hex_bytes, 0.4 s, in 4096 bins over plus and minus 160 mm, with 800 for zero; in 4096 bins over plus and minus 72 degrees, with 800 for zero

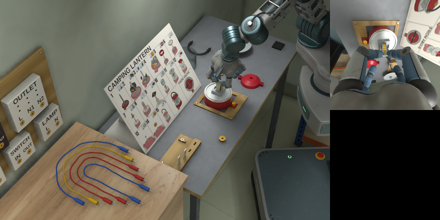R 181 1237 1323, -6 95 31, -23 -31 92, 52, tips 0 -20 156, 20 0 157, 0 51 158, -51 0 157. Base. Camera 1370, -2 73 68, 100 3 0

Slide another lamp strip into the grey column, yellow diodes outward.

80D7DF8247AB81D80CB36800800800800800800800800800800800800800800800
